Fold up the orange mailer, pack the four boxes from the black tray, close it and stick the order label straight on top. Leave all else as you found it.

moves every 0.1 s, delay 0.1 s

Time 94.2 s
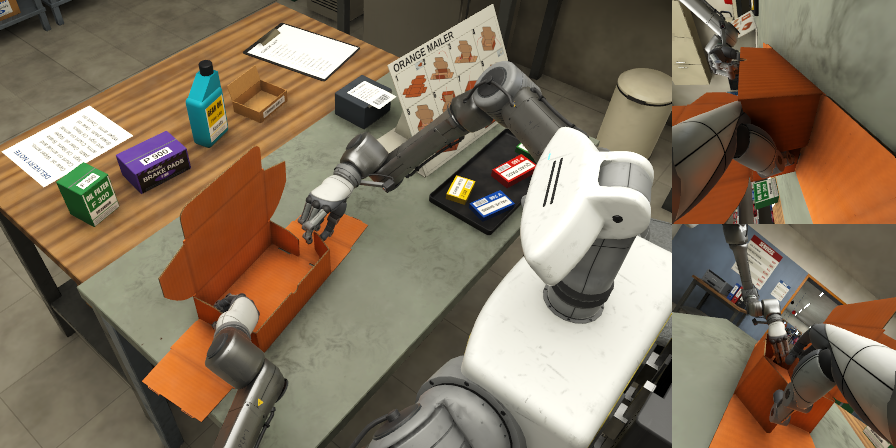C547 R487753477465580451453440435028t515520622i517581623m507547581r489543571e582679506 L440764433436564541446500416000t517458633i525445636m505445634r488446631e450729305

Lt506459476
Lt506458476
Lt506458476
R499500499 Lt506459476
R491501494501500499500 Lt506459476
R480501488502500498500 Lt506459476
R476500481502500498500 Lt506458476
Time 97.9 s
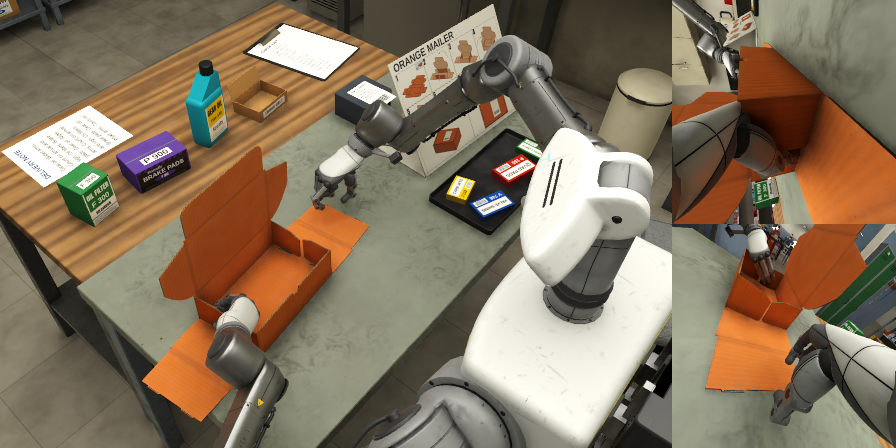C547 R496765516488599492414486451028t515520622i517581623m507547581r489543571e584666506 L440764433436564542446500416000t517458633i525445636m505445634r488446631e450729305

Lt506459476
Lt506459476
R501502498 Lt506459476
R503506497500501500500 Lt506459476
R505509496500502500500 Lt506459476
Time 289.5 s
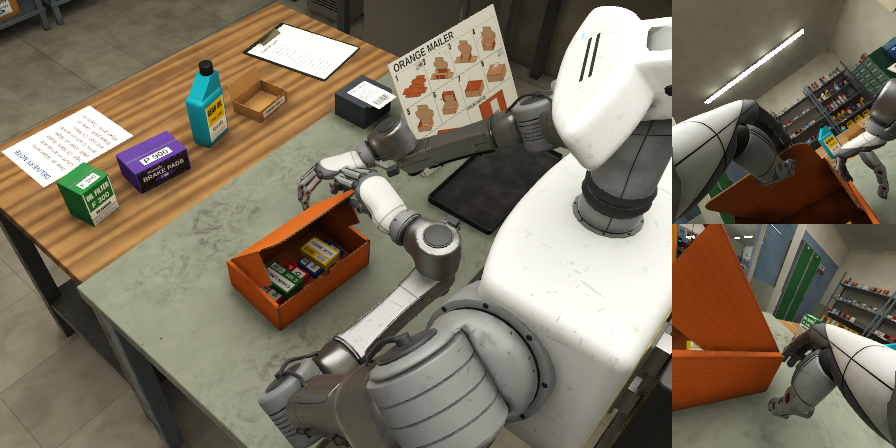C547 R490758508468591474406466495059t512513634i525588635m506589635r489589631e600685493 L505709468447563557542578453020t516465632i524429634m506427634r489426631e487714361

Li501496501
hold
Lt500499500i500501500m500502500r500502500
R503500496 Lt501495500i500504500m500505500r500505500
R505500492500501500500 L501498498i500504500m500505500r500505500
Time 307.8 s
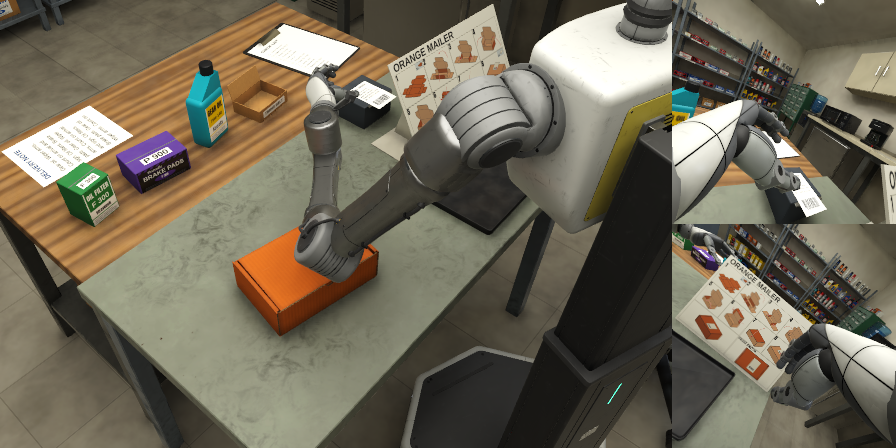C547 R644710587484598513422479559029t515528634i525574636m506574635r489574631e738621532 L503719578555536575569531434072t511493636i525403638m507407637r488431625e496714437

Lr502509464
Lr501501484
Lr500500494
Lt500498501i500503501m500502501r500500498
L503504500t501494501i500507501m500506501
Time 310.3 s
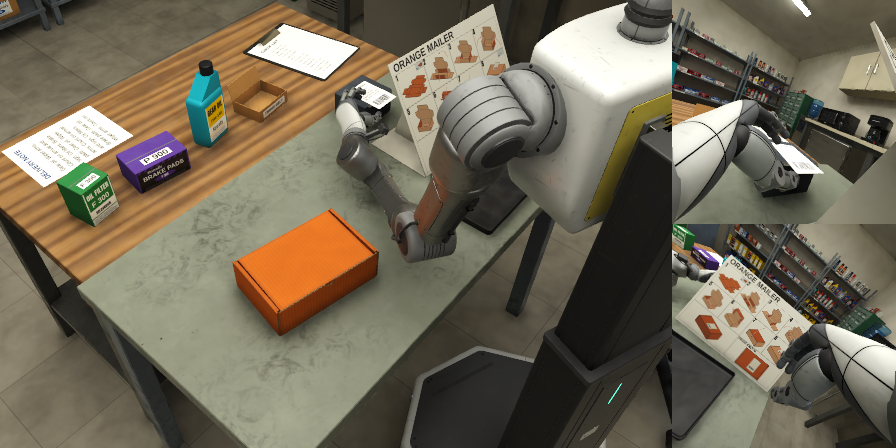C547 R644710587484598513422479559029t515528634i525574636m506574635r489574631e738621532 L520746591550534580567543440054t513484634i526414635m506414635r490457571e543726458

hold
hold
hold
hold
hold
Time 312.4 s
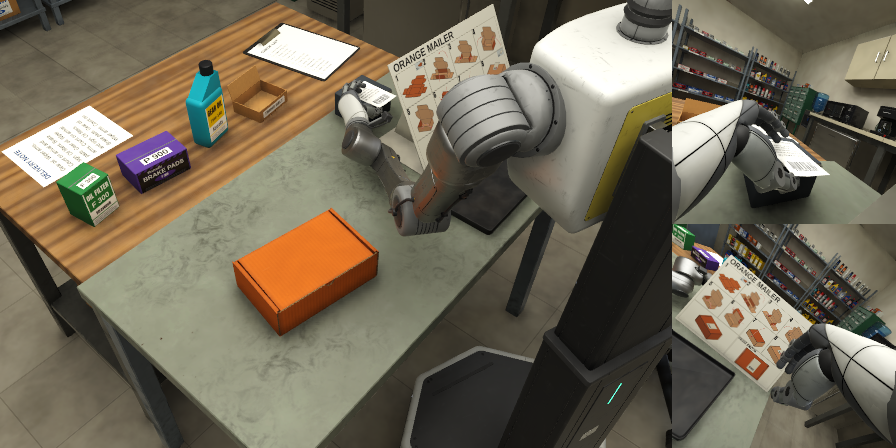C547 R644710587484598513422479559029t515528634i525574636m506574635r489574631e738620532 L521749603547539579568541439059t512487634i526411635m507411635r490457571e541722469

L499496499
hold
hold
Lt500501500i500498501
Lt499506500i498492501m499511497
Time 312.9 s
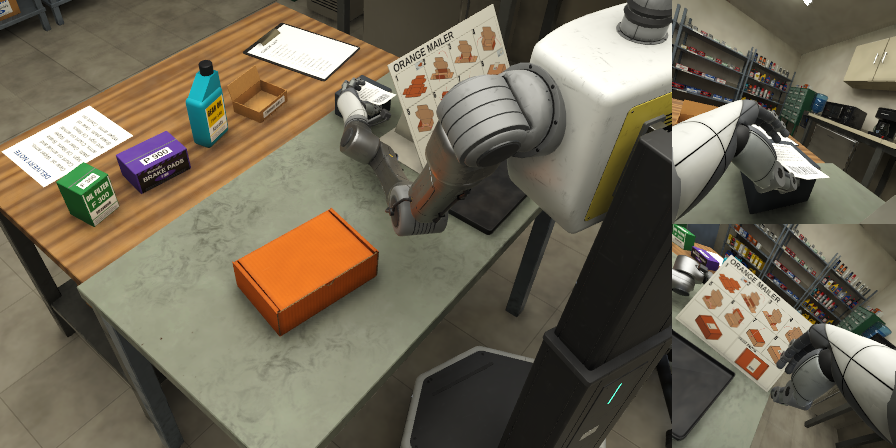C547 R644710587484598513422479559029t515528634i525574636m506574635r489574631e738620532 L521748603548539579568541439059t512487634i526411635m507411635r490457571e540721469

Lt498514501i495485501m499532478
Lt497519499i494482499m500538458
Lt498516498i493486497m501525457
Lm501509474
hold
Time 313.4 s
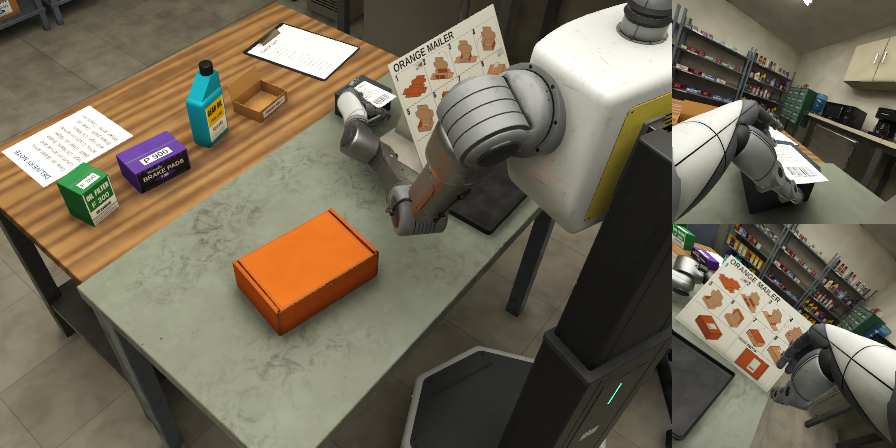C547 R644710587484598513422479559029t515528634i525574636m506574635r489574631e738620532 L520748603548539579568541439069t509506634i519390635m506451594r490457571e540721469

Lm500500494
hold
L499499498500500499500t501494501i500501500
L499498496t501493501i500502500
L499499496499500498500t501494500e494501496
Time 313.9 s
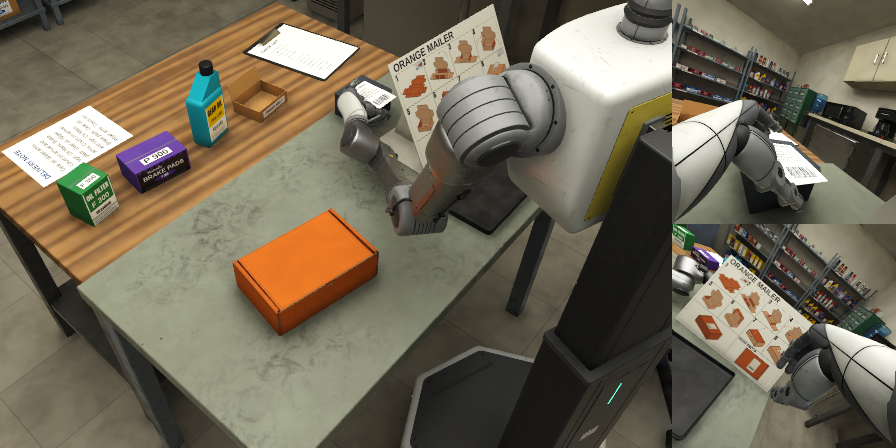C547 R644710587484598513422479559029t515528634i525574636m506574635r489574631e738620532 L520748603548538579568541439069t509508633i517394636m506453581r490457571e539721469

L500500498t501496500e494500498
L501501499499500498500t501496500e497499501
L502500500t501495500e499498502
L502500499500500499500t501495500i500491498e500498503
L502500499500500498500t501495500e500499503
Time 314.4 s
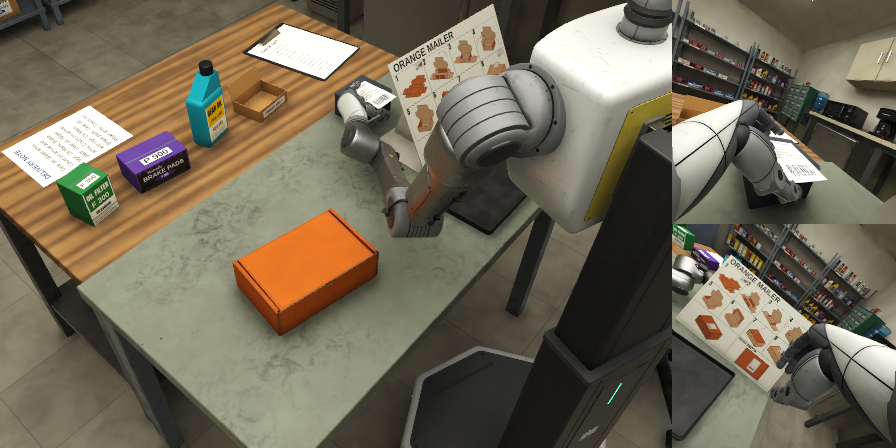C547 R644710587484598513422479559029t515528634i525574636m506574635r489574631e738620532 L521748603549538578569538438057t510499634i517399637m506453581r490457571e537722468

L501501500499500498500t501495500e500499504
L499500501t501495500
L498500501t501495500
L498500501t501495500
L498500501499500499500t501496500
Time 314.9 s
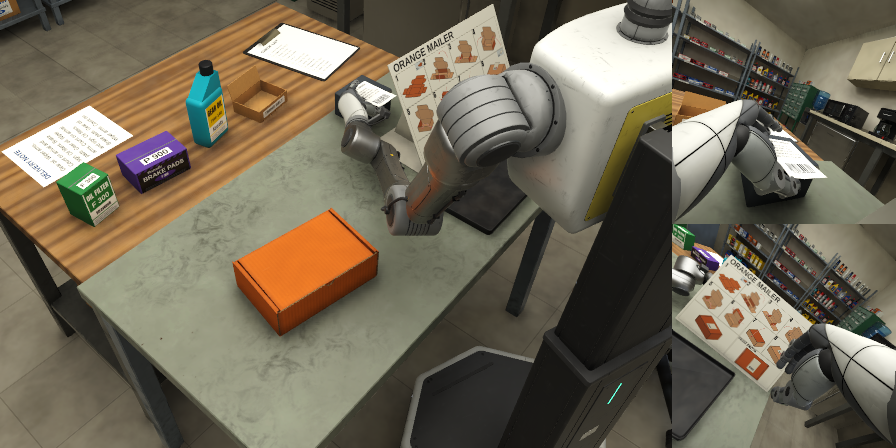C547 R644710587484598513422479559029t515528634i525574636m506574635r489574631e738620532 L521749604550538578570536438053t512491634i517391635m506453581r490457571e537721469

L498500501t501496500
L499500501500500499500t501496500
L501498500499500498500
L502497499t500497500
L501496498499501498500
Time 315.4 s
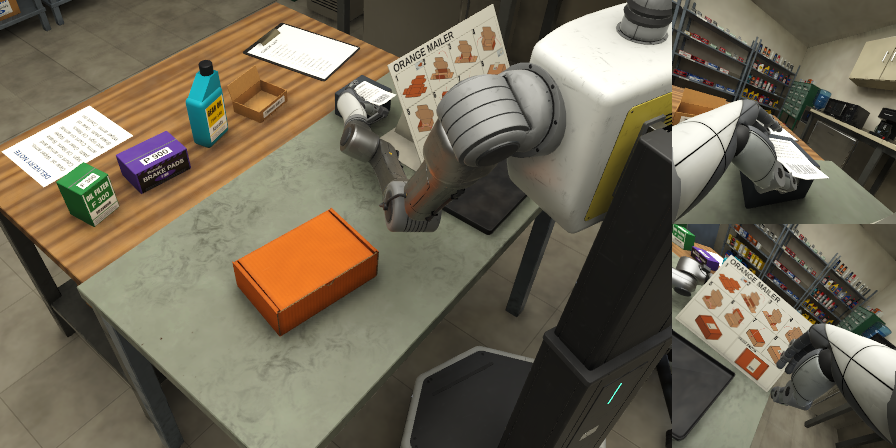C547 R644710587484598513422479559029t515528634i525574636m506574635r489574631e738620532 L521749605551538577570533437046t513485634i517391635m506453581r490457571e536721470

L501496498499501498500t500498500
L501497499499500498500
L502497499499500498500t500498500
L502497499500500497500
L501497499500500497500
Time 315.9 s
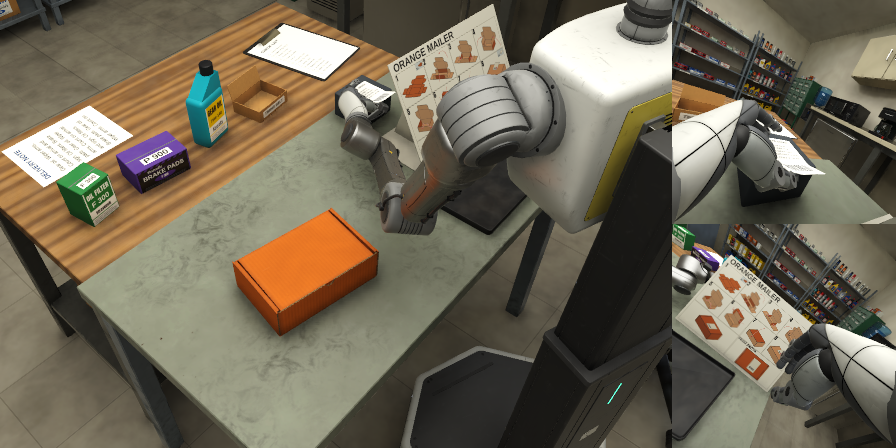C547 R644710587484598513422479559029t515528634i525574636m506574635r489574631e738621532 L522748605553538576571529436044t513482634i517391635m506453581r490457571e534721469

L501497499499501498500t500499500
L502497499499501498500
L502498499500500497500
L501498499500500497500t500499500
L502498499499500498500
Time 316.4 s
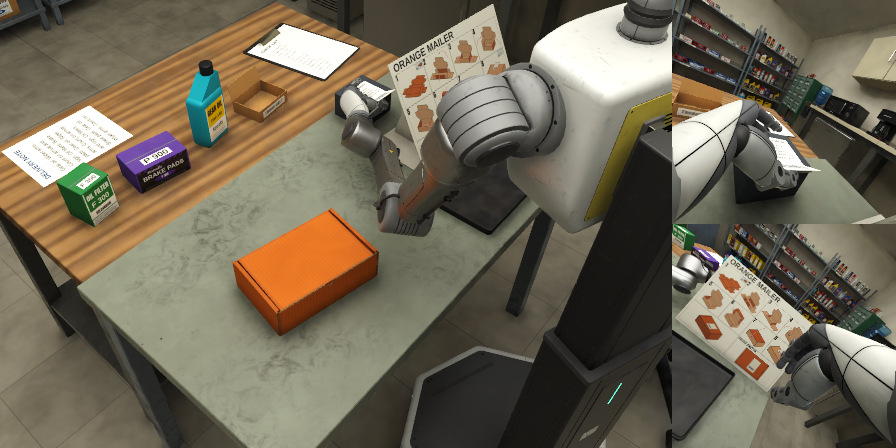C547 R644710587484598513422479559029t515528634i525574636m506574635r489574631e738621532 L523747605555535576572525435043t513481634i517391635m506453581r490457571e533721469

L501497499499500498500
L501498499499501498500t499501500i499501500m500500499
L500498499500501497500t500496500i500507502m500500497r500500498
L500498499500500497500t500501500i499500500m500501500r499500500
L500498498499500498500t500499500i500499499m500500501
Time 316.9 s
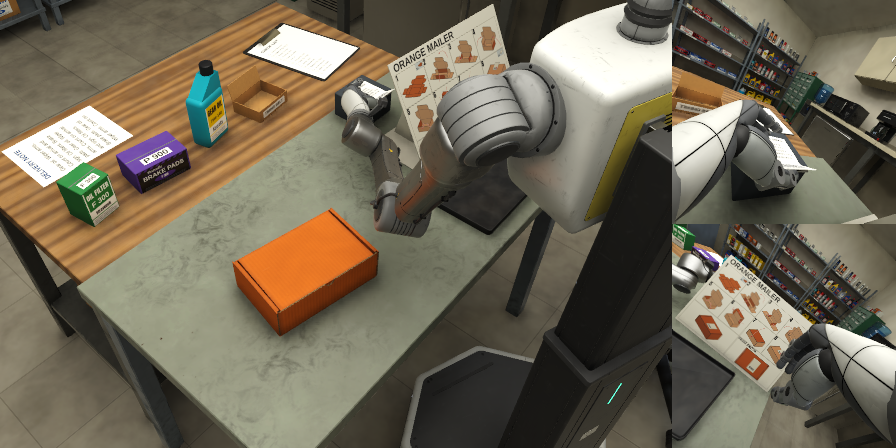C547 R644710587484598513422479559029t515528634i525574636m506574635r489574631e738621532 L524746605557534575573521435040t514480634i516395637m506453579r490457571e531721468

L500499498499500498500r500500501
L500499498500500498500i500502499
L501498499500500497500i500503499
L501498498i500504500
L501499497i500506500
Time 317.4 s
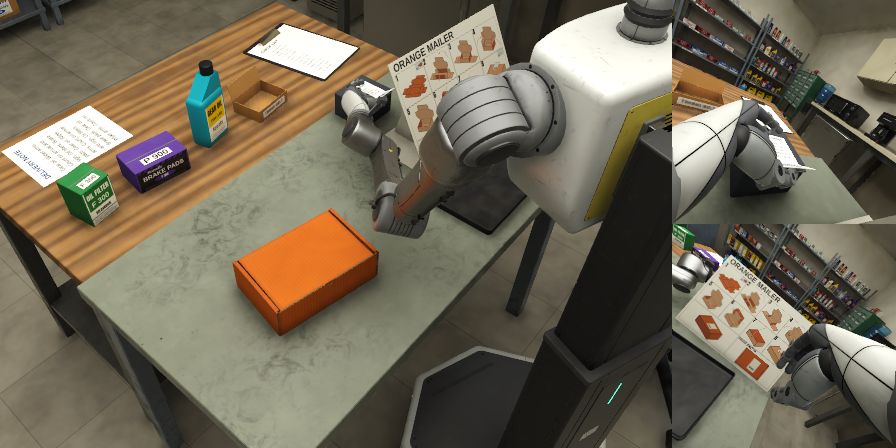C547 R644710587484598513422479559029t515528634i525574636m506574635r489574631e738621532 L525746605559532574574517434038t514479634i516397635m506453580r489457571e531721468

Li500506500
Lt499505500i500505500
L500499498i500506500
Lt499505500i500506500
Lt499504500i500505500
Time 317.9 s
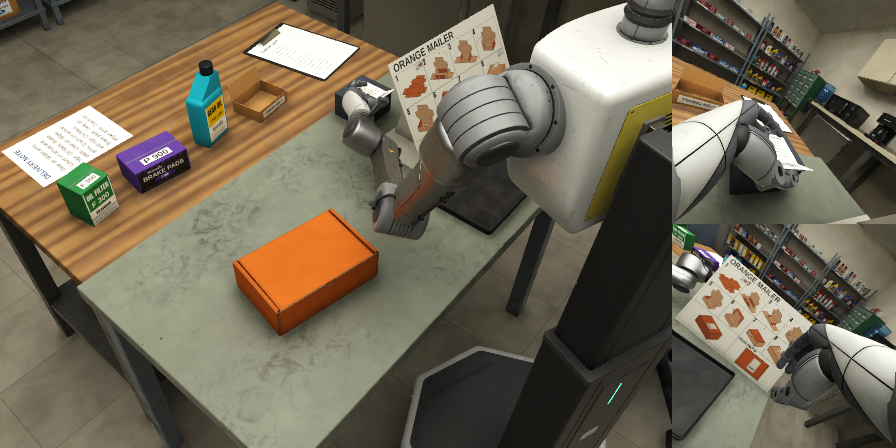C547 R644710587484598513422479559029t515528634i525574636m506574635r489574631e738621532 L525746605559532574574516434037t513483634i516406635m506453580r489457571e531721467

Li500505500
Lt500503500i500505500
Li500505500
Lt500502500i500505500
Li500505500
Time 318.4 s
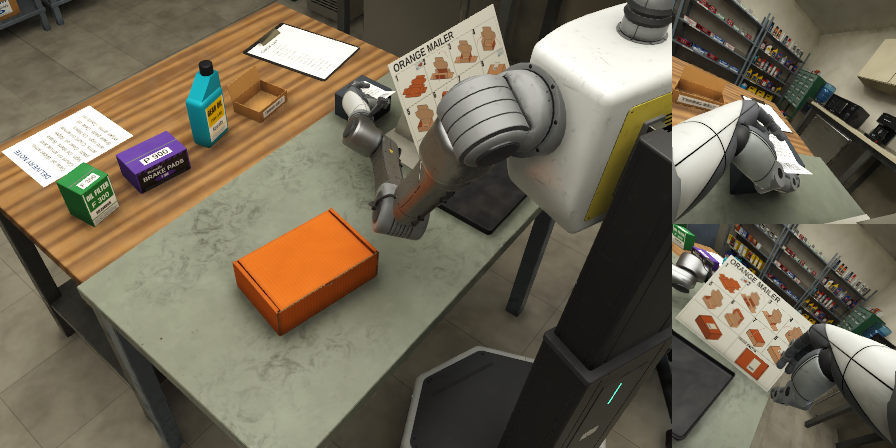C547 R644710587484598513422479559029t515528634i525574636m506574635r489574631e738621532 L525746605559532574574516434037t512488634i516415635m506453580r489457571e531721467

Lt500501500i500505500
Lt500501500i500505500
Li500505500
Li500505500
Li500505500
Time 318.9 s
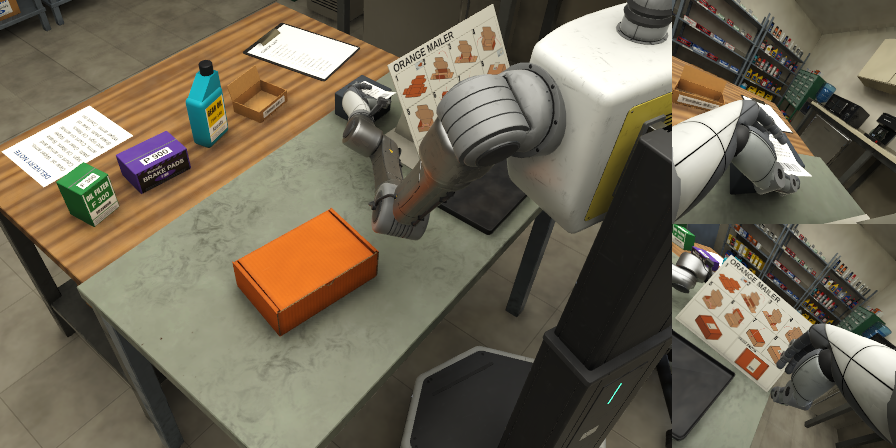C547 R644710587484598513422479559029t515528634i525574636m506574635r489574631e738621532 L525746605559532574574516434035t512489634i517422635m507453580r489457571e531721467

Li500505500
Li500505500
Li500505500
Li500505500
Li500505500
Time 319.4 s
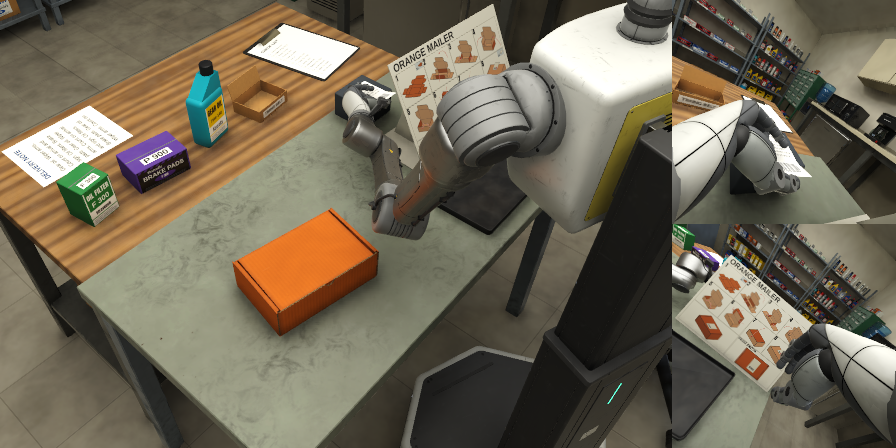C547 R644710587484598513422479559029t515528634i525574636m506574635r489574631e738621532 L525746605559532574574516434032t512489634i517430636m507453580r489457571e531721467

Li500505500
Li500505500
Li500506500
Li501506500
Li501506500
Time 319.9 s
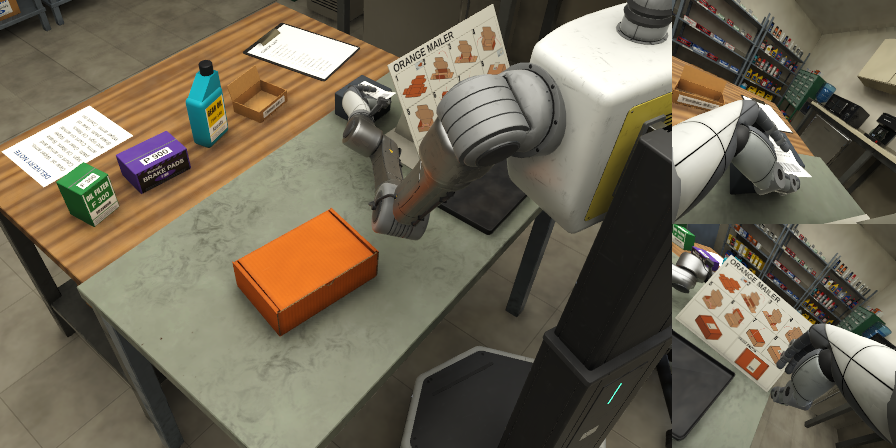C547 R644710587484598513422479559029t515528634i525574636m506574635r489574631e738621532 L525746605559532574574516434028t512489634i517438636m507453580r489457571e531721467

Lt501495500i501505500
Lt501487499i501508497m500500499r500500499
Lt501496500i500503499m501500500r499500500
Lt501490499i501506498m500500499r500500499
Lt501485498i501507497m500500497r500500497
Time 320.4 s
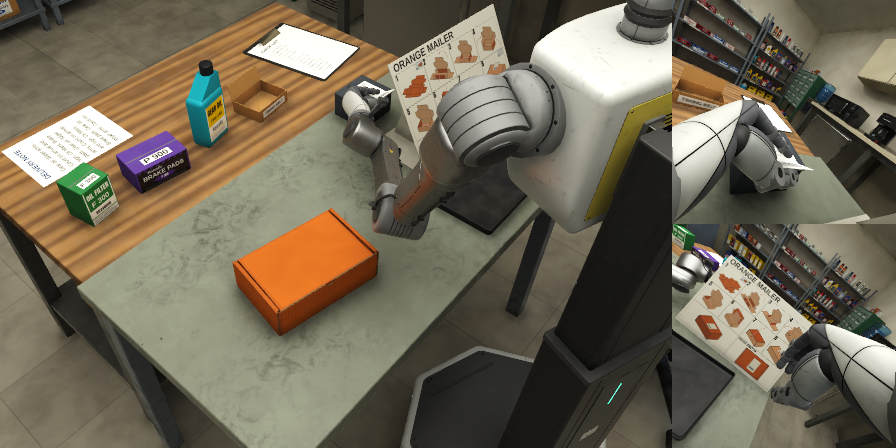C547 R644710587484598513422479559029t515528634i525574636m506574635r489574631e738621532 L525746605559532574574516434013t513481634i519451634m507453580r489457571e531721467

Lt501496501i499494502m500500501r500500501
Lt500498501m500500502
Lt500498501
Lt501493500
Lt501492500
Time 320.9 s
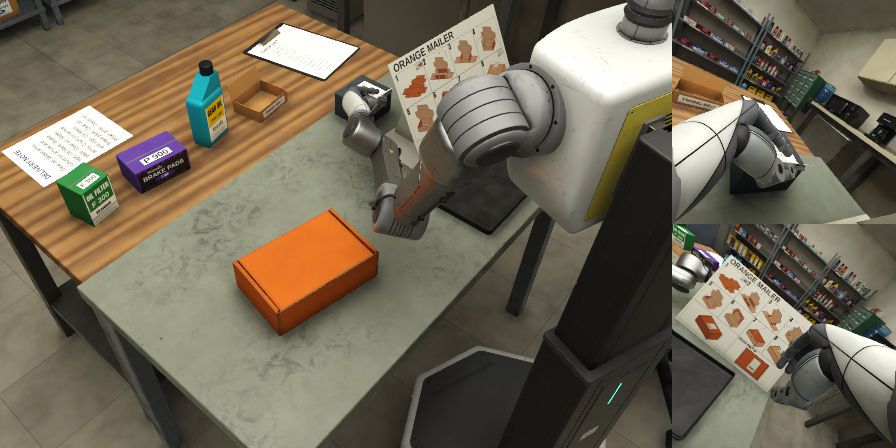C547 R644710587484598513422479559029t515528634i525574636m506574635r489574631e738621532 L525746605559532574574516434007t515473634i518446635m507453580r489457572e531721467

Lt501493500
Lt501494500
Lt501495500
Lt501495500
Lt501495500
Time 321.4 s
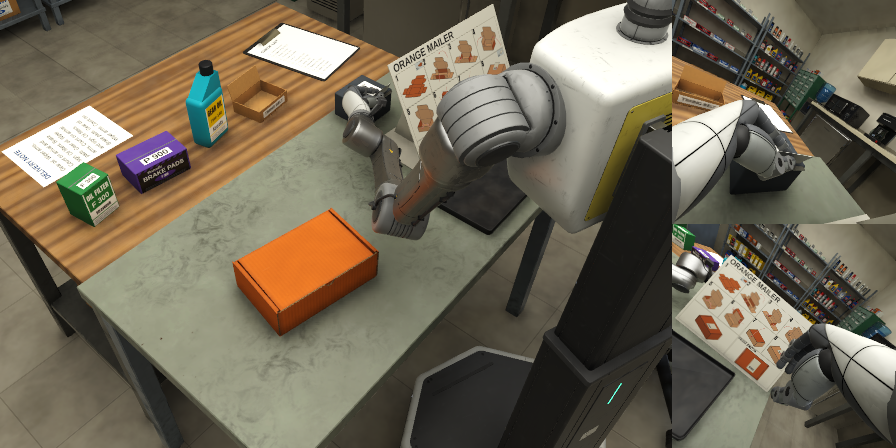C547 R644710587484598513422479559029t515528634i525574636m506574635r489574631e738621532 L525746605559532574574516434000t516462634i518445636m507453580r489457572e531721467

Lt501495500
L500499499t501495500
Lt500498499i500503499
Lt501493497i502511496m500500498r500500498
Lt501486495i503517494m500500496r500500497
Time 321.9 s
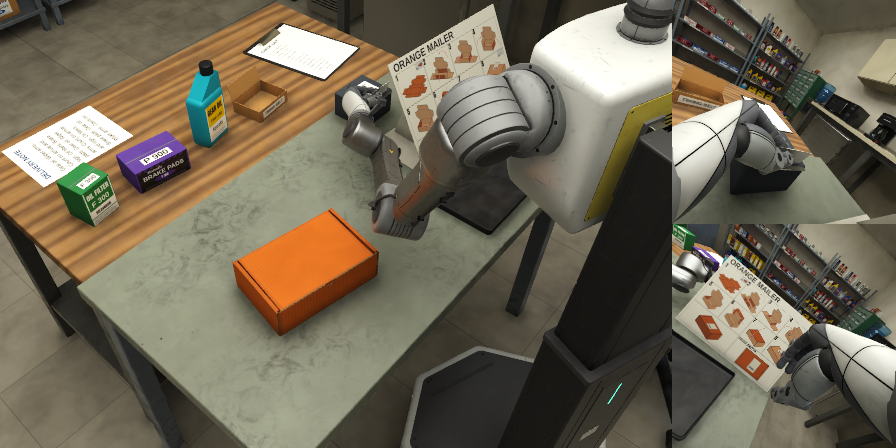C547 R644710587484598513422479559029t515528634i525574636m506574635r489574631e738621532 L525746604559532574574516434000t517458635i518443636m507453580r489457572e531721467

Lt503477490i505524489r500500497
Lt504470486i506530484m500500497r500500497
L498495500500500501500t504470485m500500497r500500497
L495488503501500502500t503470486m500500497r500500497
L492484506501500503500t503470486m500500497r500499497
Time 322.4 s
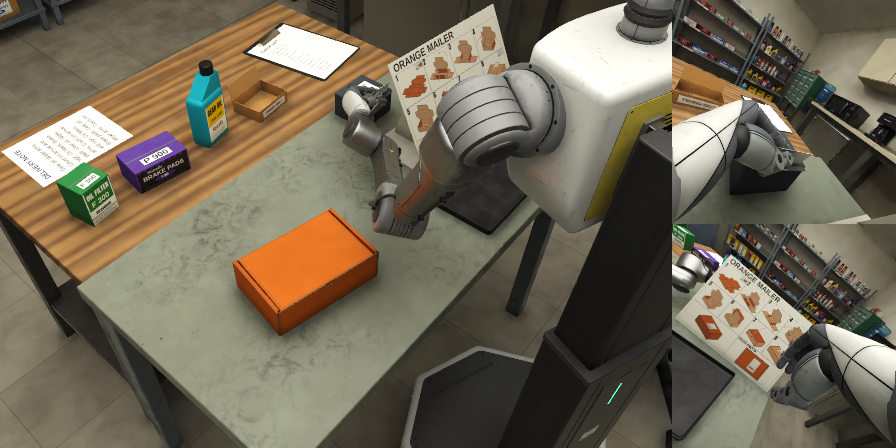C547 R644710587484598513422479559029t515528634i525574636m506574635r489574631e738621532 L525746605559532574574517435000t517457634i518447635m507453575r489457567e530721467

L491483507501500503500t503471486m500500497r500499497
L491483507501500502500t503471486m500500497r500499497
L491483506501500501500t503471486m500500497r500499497
L492482505t503471486m500500497
L492483505t503471486m500499498r500499498
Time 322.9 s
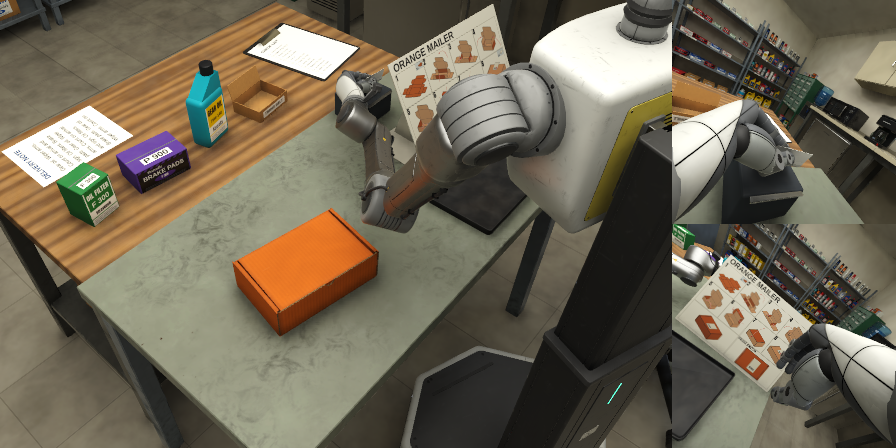C547 R644710587484598513422479559029t515528634i525574636m506574635r489574631e738621532 L520737609557533575573521435000t517457634i518447635m507453570r489455562e525718470

L492483506t503471486m500499498r500498499
L492483506t503471486
L491483505t503471486
L492482506t503471486
L492482506t503471486
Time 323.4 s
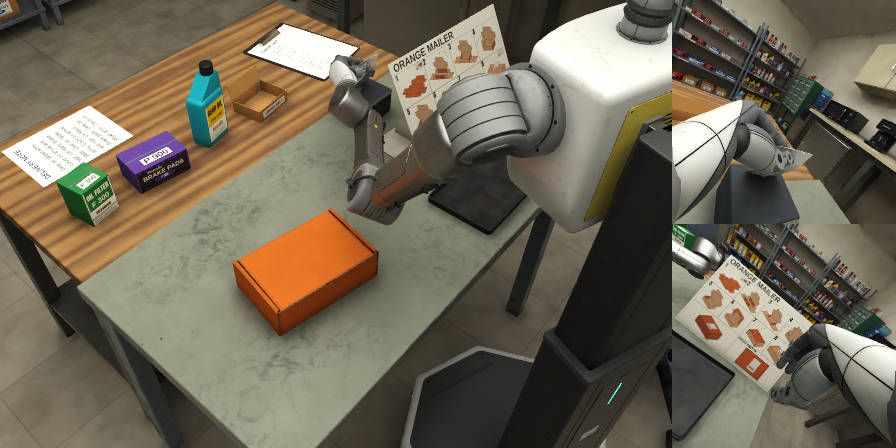C547 R644710587484598513422479559029t515528634i525574636m506574635r489574631e738621532 L516728613557533575573521435000t517457634i518447635m507451567r489453560e518714473

L492481505t503471486
L487483495t503471486
L477483479t503471486
L472485466501500501500t503471486
L472489459502501502500t503471486
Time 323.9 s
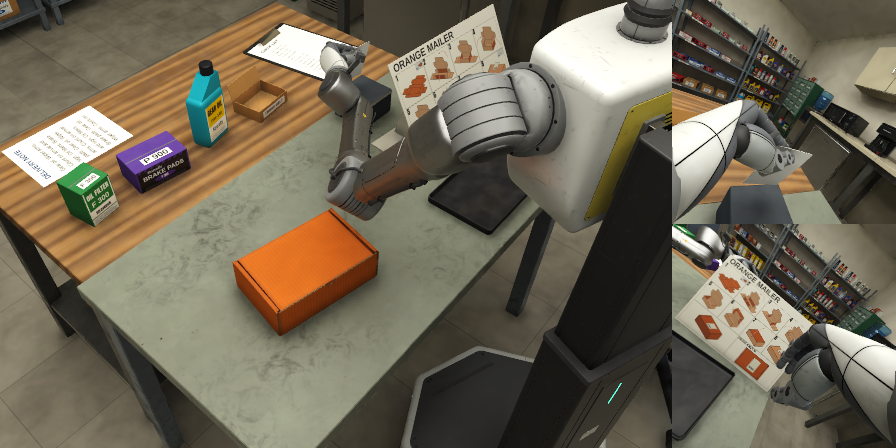C547 R644710587483598513422479559029t515528634i525574636m506574635r489574631e738621532 L509719612557533575573521435000t517457634i518447635m507451567r489453560e507710470

L475492457503501503500t503471486
L477494457503500503500t503471486
L478496457504500503500t503471486
L478497456504501503500t503471486
L479497455504501503500t503471486
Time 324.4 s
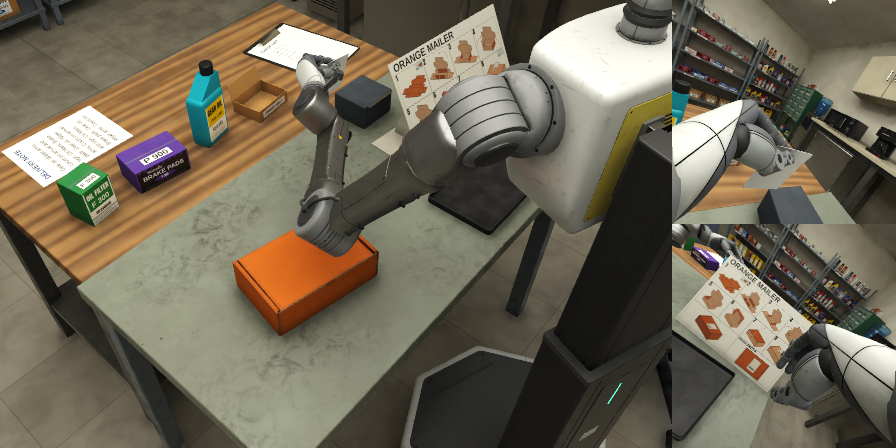C547 R644710587483598513422479559029t515528634i525574636m506574635r489574631e738621531 L495715589555533577572528436000t517457634i518447635m507452567r489453560e495711448

L481497453503501502500t503471486
L484499452503502502500t503471486
L487499452503502502500t503471486
L490500452502502501500t503471486
L492501451502503501500t503471486e501496458
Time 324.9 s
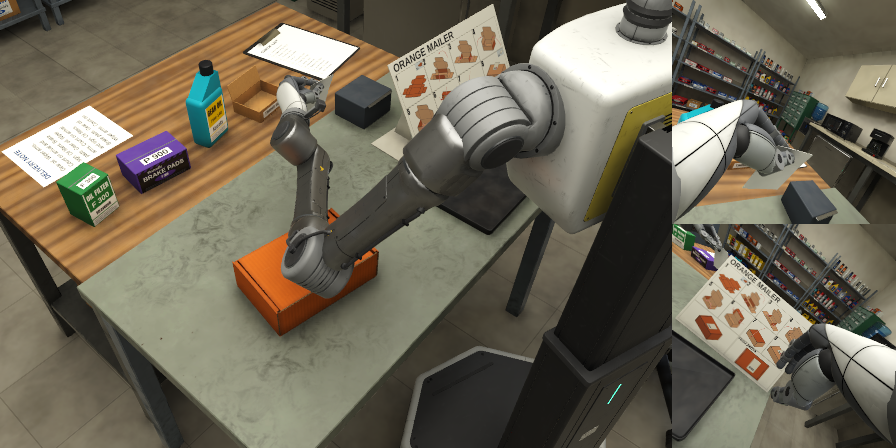C547 R644710587484598513422479559029t515528634i525574636m506574635r489574631e738621532 L486714564555532577569534437000t517457634i518447635m507452567r489453560e491711424

L493501451502503501500t503471486e504496459
L494501451501503500500t503471486
L494501451501503500500t503471486
L494502451502503501500t503471486
L494502451502503501500t503471486
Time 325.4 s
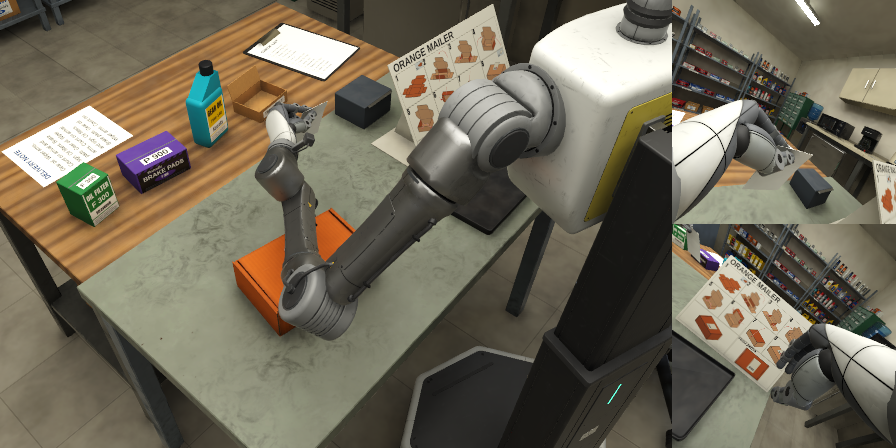C547 R644710587484598513422479559029t515528634i525574636m506574635r489574631e738621532 L483715538557532575566536434000t517457634i518447635m507452567r489453560e492707400

L494501450501503500500t503471486
L494501451501503500500t503471486
L494502451502503500500t503471486
L494501451502503500500t503471486e513489468
L494501451501503501500t503471486
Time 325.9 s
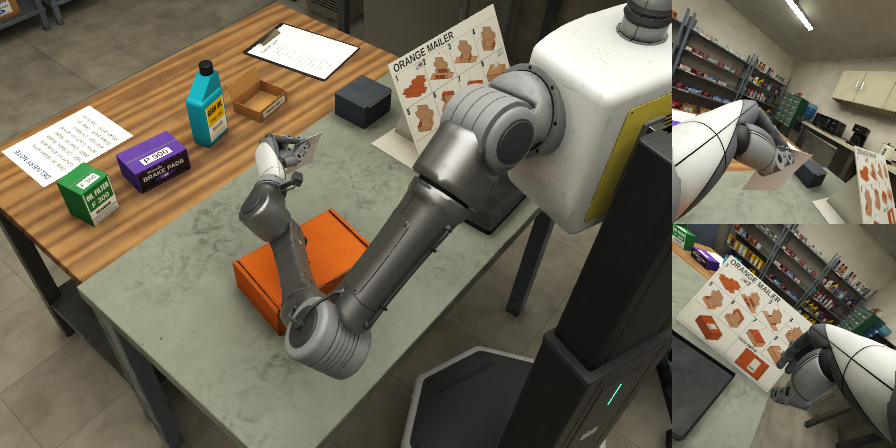C547 R644710587484598513422479559029t515528634i525574636m506574635r489574631e738621532 L480715511560532573562539432000t517457634i518447635m507452567r489453560e497700379

L494502451501503501500t503471486
L494502451502503500500t503471486
L494502450502502500500t503471486
L494501450501502500500t503471486
L494501451501503500500t503471486
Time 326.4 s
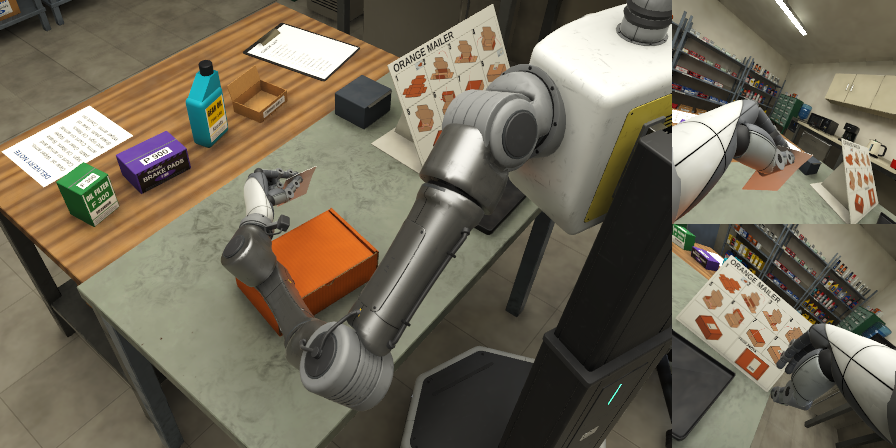C547 R644710587484598513422479559029t515528634i525574636m506574635r489574631e738621532 L477716485563531571559541430000t517457634i518447635m507452567r489453560e504691362

L494502451501503501500t503471486
L495501461501502501500t503471486
L498500481501502500500t503471486
L500501495t503471486
Lt503471486
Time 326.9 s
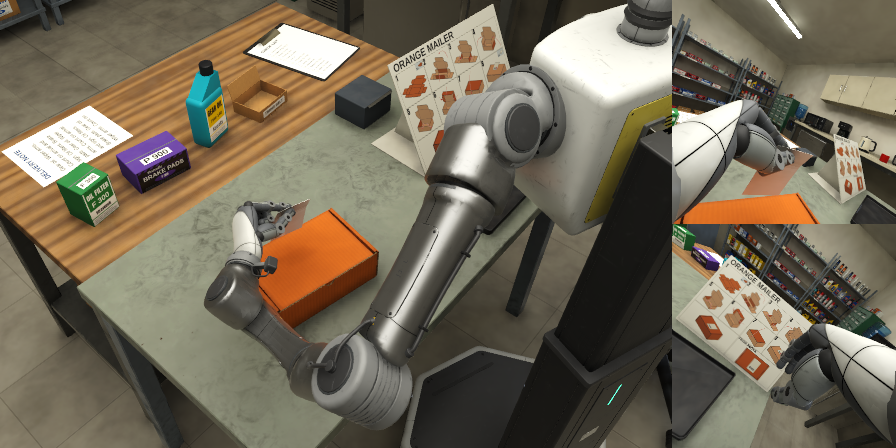C547 R644710587484598513422479559029t515528634i525574636m506574635r489574631e738621532 L475716464565531569556542429000t517457634i518447635m507452567r489453560e508683353

Lt503471486
Lt503471486
Lt503471486
Lt503471486
Lt503471486
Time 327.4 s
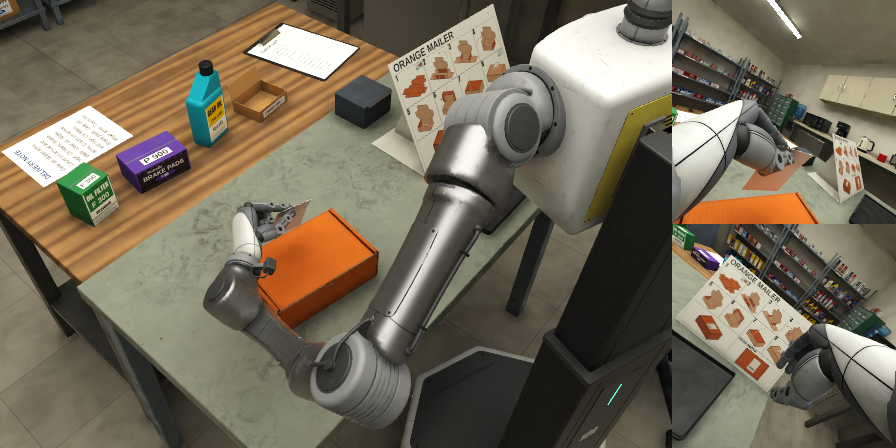C547 R644710587484598513422479559029t515528634i525574636m506574635r489574631e738621532 L475717465565531569556542428000t517457634i518447635m507452567r489453560e507683354

Lt503471486
L501500499t503471486
Lt503471486
Lt503471486
Lt503471486
R498500498500499500500 Lt503471486
R486504490500495499500 L502503501501499499500t503471486
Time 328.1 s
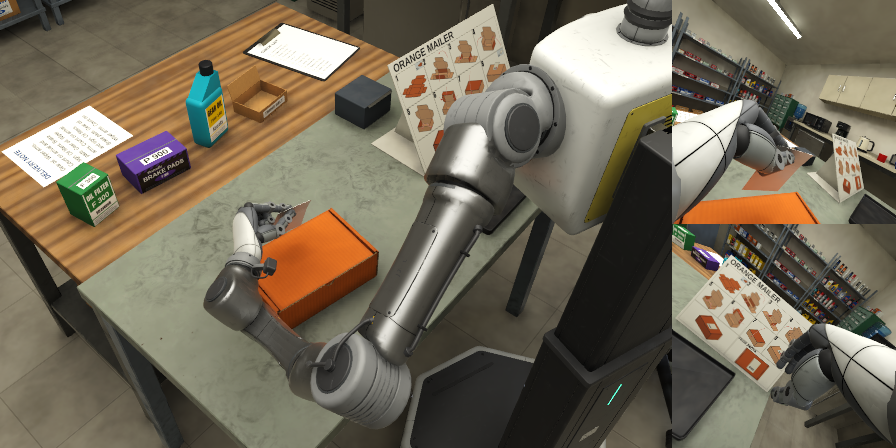C547 R644710587484598513422479559029t515528634i525574636m506574635r489574631e738621532 L475717465565531569556542428000t517457634i518447635m507452567r489453560e508683354

R473507482500491498500 L503507502501498499500t503471486e508511503
R465509478499489497500 L503509502501498499500t503471486
R460512474499486496500 L503511502501497499500t503471486
R457513471499485496500 L503512503501497498500t503471486
R457512471499485496500 L503511503501497498500t503471486
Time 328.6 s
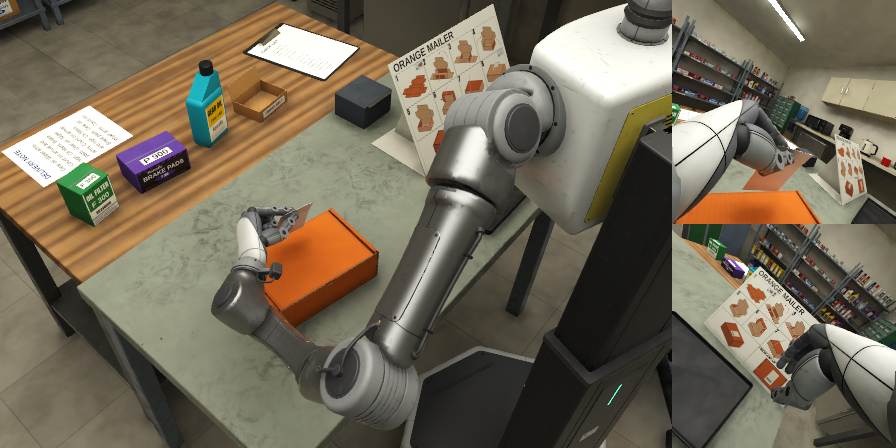C547 R629715577486599509412483545029t515528634i525574636m506574635r489574631e733629541 L476721466563529572559542431000t517457634i518447635m507452567r489453560e511688355

R457512471499485496500 L503509502501498499500t503471486
R457512471499485496500 L502507500t503471486
R457511471499485496500 L501505499t503471486
R456511471499485496500 L501505498t503471486
R456511471498486496500 L502505497t504471486
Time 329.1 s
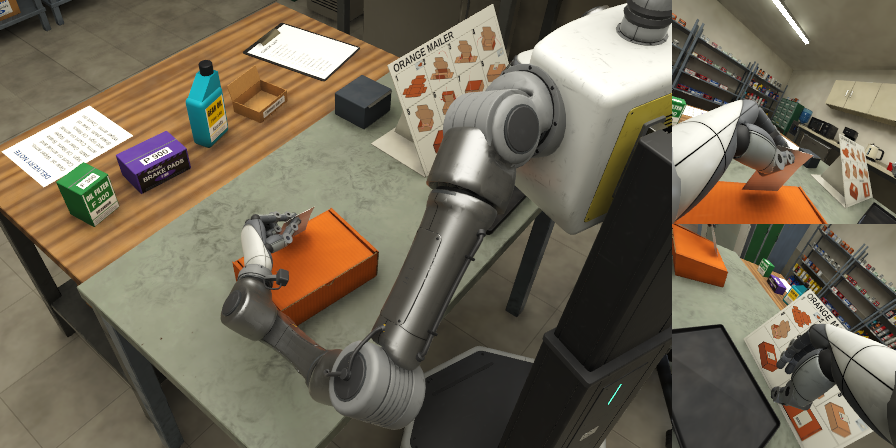C547 R605722561492600504402492518029t515528634i525574636m506574635r489574631e717645558 L477726467562526574562542433000t517457634i518447635m507452567r489453560e513692357

R457511471499486497500 L505504493t504471486
R457510471499487498500 L507505490t503471486
R457507470499488499500 L508506490499500499500t503471486
R457506469499489499500e445517518 L508507491t503471486
R457505469499490500500e445515514 L507507492499500499500t503471486
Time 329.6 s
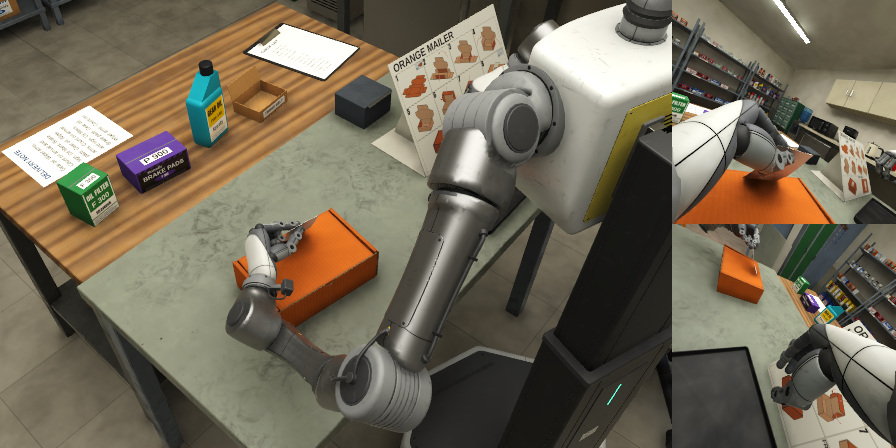C547 R581729545498600501400498492029t515528634i525574636m506574635r489574631e690659572 L479729464562526574562541433000t517456634i518446635m507452567r489453560e516692355

R457504470499491501500e447518508 L506508492498500498500t503471486
R458503469500491501500e450523502 L506509492497500498500t503471486
R458502468500492502500e450522498 L506510493496500498500t503471486
R458501468499493503500 L506510493496500497500t504471486
R458500469499493503500 L505510494496500497500t504471486
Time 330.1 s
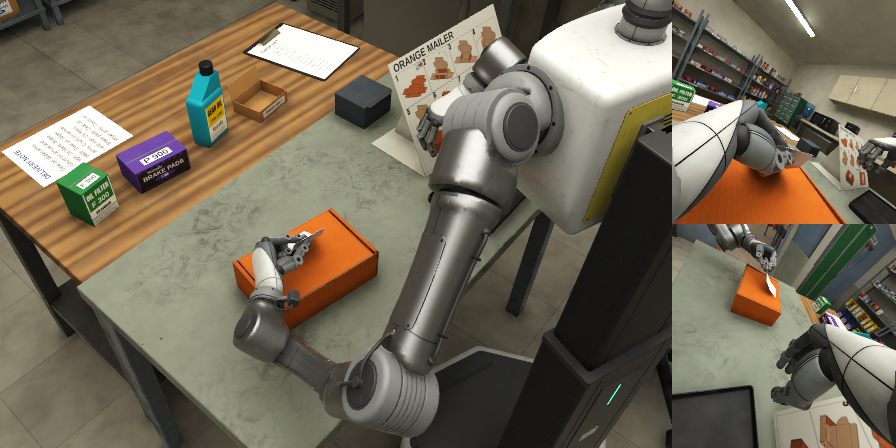C547 R557731528498600499403497475029t515528634i525574636m506574635r489574631e660669576 L482734460563528573564536432000t517456634i518446635m507452567r489453560e518691353

R458500469500493502500 L504511495495500497500t504471486
R458501469500493502500 L504511496495500497500t504471486
R458501469499493503500 L504511496496500497500t504471486
R459500469499493503500 L504509497497500498500t504471486
R459500469499493503500e452501484 L502504499498500499500t503471486
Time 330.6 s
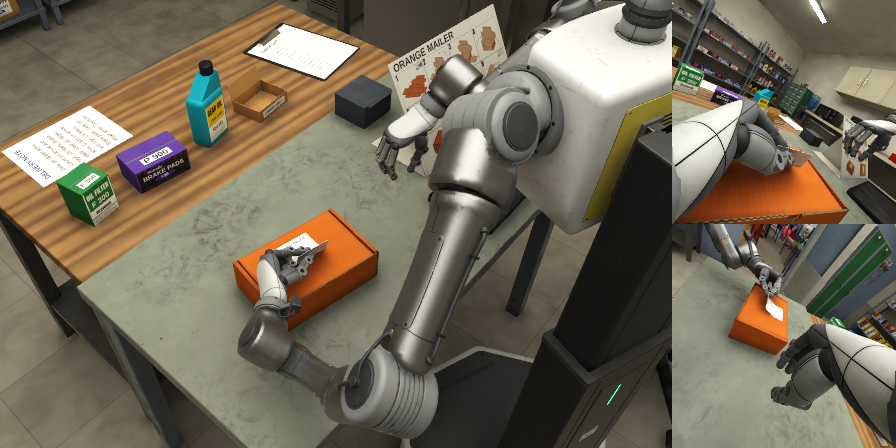C547 R533732510495600497408494461029t515528634i525574636m506574635r489574631e632675570 L484741457565529571566526429000t517456634i518446635m507452567r489453560e518689353

R467500475500495503500e462500485 Lt503471486
R484499487500498502500 Lt503471486
Lt504471486
Lt504471486
Lt503471486
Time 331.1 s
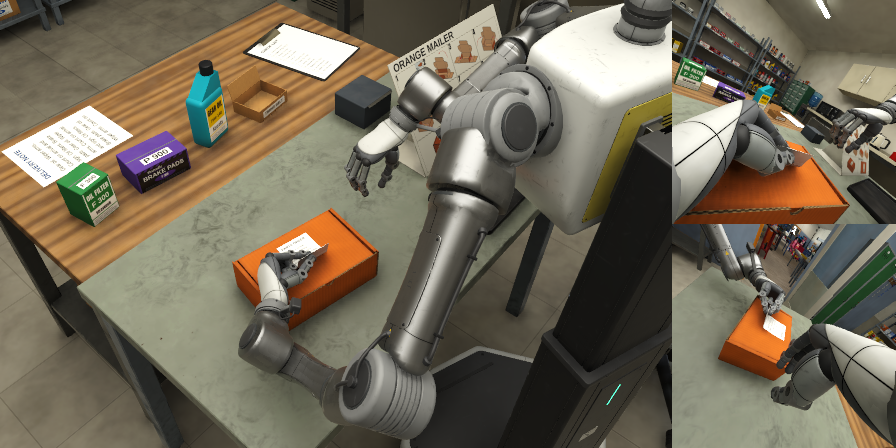C547 R519733499493600496411492454029t515528634i525574636m506574635r489574631e616675565 L484743457565530570566524429000t517456634i518446635m507452567r489453560e517689353

Lt503471486
R501500500 Lt503471486
R501500501 L502499500t503471486
Lt503471486
R502499501 Lt503471486
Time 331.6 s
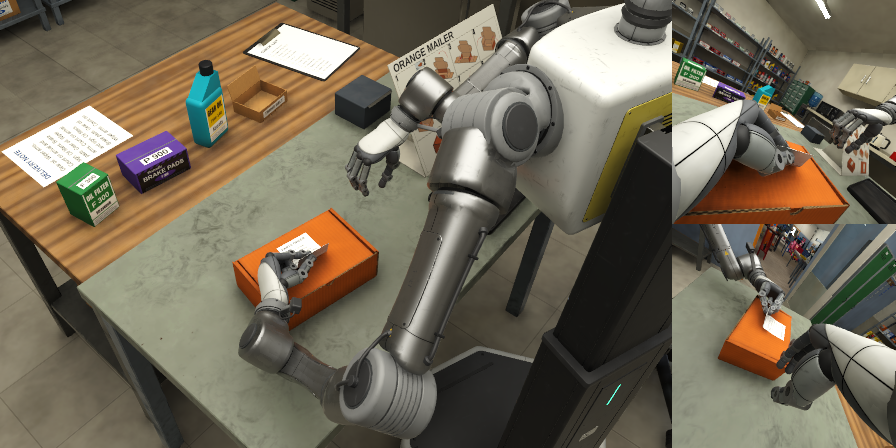C547 R519733500492600496411491455029t515528634i525574636m506574635r489574631e617675565 L484742457565530570566524429000t517456634i518446635m507452567r489453560e517689353

Lt503471486i506529484
Lt503471486
Rt500502500i500497500m500499500r500499500 Lt503477490i505524489
Rt501506500i500494500m500495500r500495500 L502499500t501491497i502509497
Ri500494500 Lt500501500i500500499
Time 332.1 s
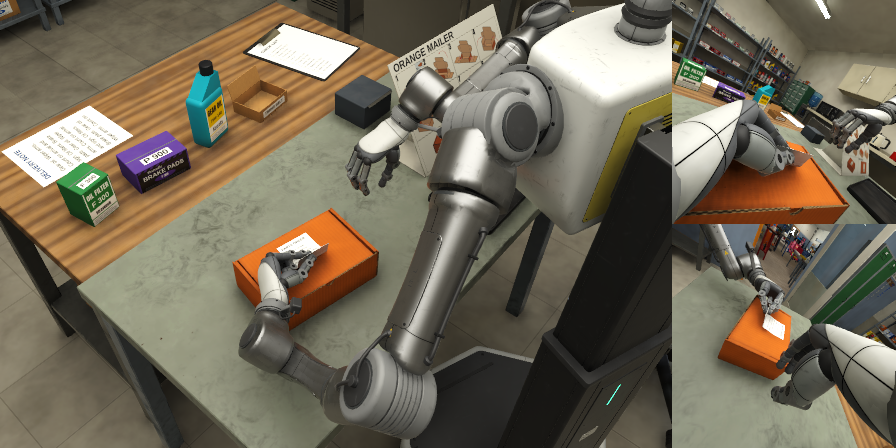C547 R519733500492600496411491455027t515529634i525572636m506573635r489573631e617675565 L484742457565530570566524429000t517457634i518446635m507452567r489453560e517689353

Rt501505500i500493500m500495500r500495500 Li500499500
Rt501504500i500493500m500495500r500495500
Rt501504500i500493500m500495500r500495500 Lt500500499i499498500
Rt501504500i500493499m500495500r500495500 Lt500501499i499495500
Rt501504500i500493499m500495500r500495500 Lt499505500i498485501m500501503r500501503
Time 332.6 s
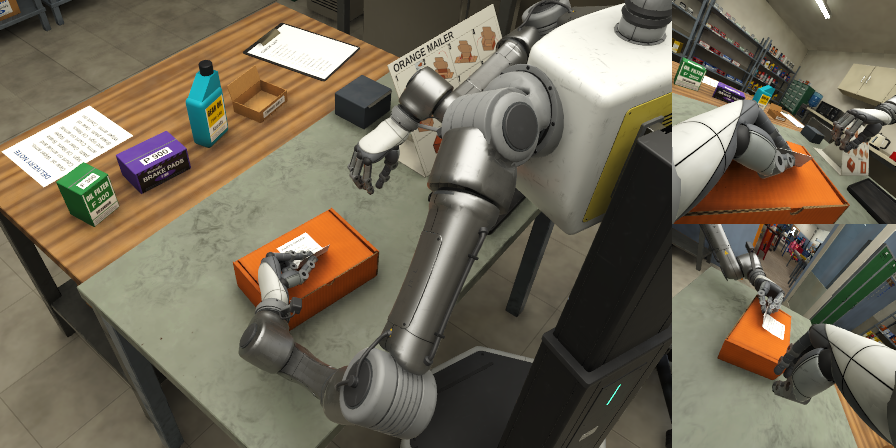C547 R519733500492600496411491455009t516537634i525561636m506565635r489565631e617675565 L484742457565530570566524429000t517460634i518447635m507452567r489453560e517689353

Rt501504500m500495500r500495500 Lt499509500i498480499m500502507r500501505
Rt501504500m500495500r500495500 Lt498514500i499483499m500501509r500501506
Rt501504500i500499500m500495500r500495500 Lt497515500r500501505
Rt501504500m500496500r500496500 Lt498512500i499497501m500500505r500502505
Rt500505498i500497499m500499499 Lt499508500r500502504
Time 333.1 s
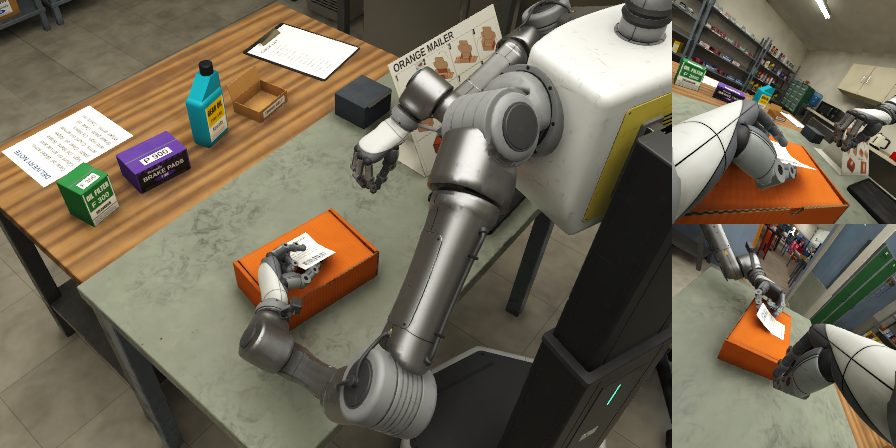C547 R519733500492600496411491455000t517543635i525555635m506557636r489557632e617675565 L484743457565530570566524429019t514475634i517426635m507453577r489455568e517689353

Rt502518493i498489496m500495497 Li500501500m500500502
Rt503525489i496485494m500493497 Lm500499502
Rt501515494i497491496m500496498 Lt500501500r500500501
Rt501504498i499495498m500499500 Lt500500501
Rt500500499i501497499m500501501 L502497499t500499501
